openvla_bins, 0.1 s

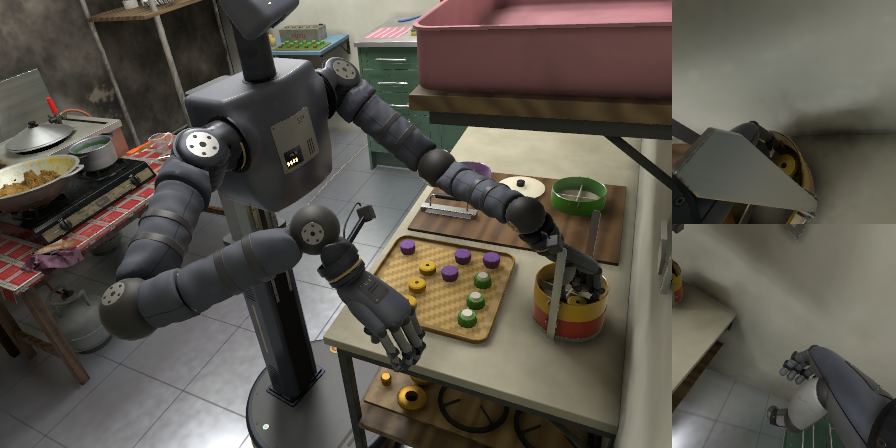R 88 186 771, 14 83 55, 79 24 -56, 47, tips 15 16 124, 21 78 125, 4 79 125, -12 79 122, -28 81 109. L 492 164 1009, 10 95 29, -100 8 6, 20, tips 16 -22 124, 15 -71 125, 7 -43 68, -10 -41 61, -22 -40 55. Base. Camera 833, -14 -83 -55

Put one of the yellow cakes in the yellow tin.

128 128 128 128 128 128 127 128 128 128 128 128 128 128 128 128 128 128 128 128 128 128 128 128 128 128 128 128 51 127 130 128 128 125 128 128 128 128 128 128 128 128 128 128 128 128 128
